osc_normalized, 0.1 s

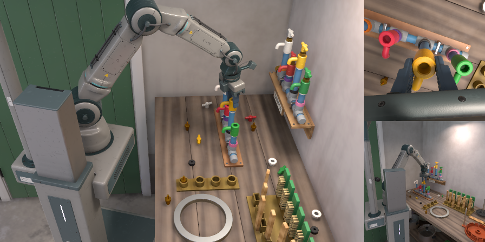R 332 -484 979, 9 -12 -99, -76 -65 1, 30. Base. Camera -893 -564 1898, 75 17 -64, 23 -97 1

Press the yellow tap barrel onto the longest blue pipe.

[0.002, 0.001, -0.028, 0.000, 0.000, 0.000, 0.63, 0.000, 0.000, 0.000]
